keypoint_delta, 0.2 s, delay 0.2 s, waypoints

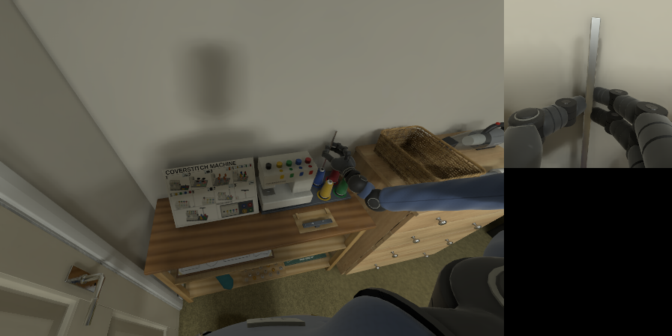R 411 638 776, -13 6 99, 99 -1 13, 4, tips 0 -13 176, 15 14 177, -15 13 178. Base. Camera 876, 0 71 70, 100 1 0

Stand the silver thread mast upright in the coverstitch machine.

R501510500504501500495501499t500520490i500485493m500484493 B500500500
